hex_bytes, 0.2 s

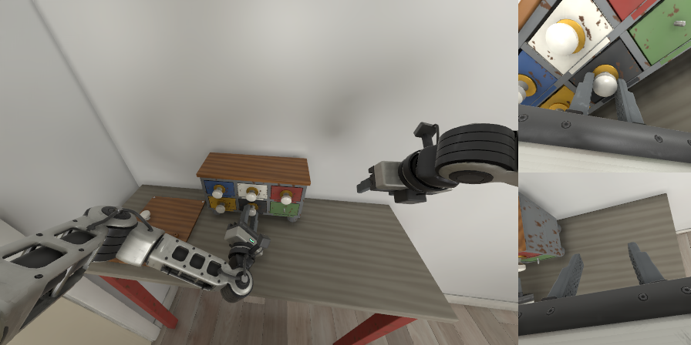R 282 291 306, 7 83 56, 99 0 -11, 62. L -26 449 365, 12 0 99, 59 80 -7, 30. Base. Camera 527, 0 62 79, 100 0 0

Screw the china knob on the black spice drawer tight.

8008008008008008006E8800801800810806D29C9C800800800
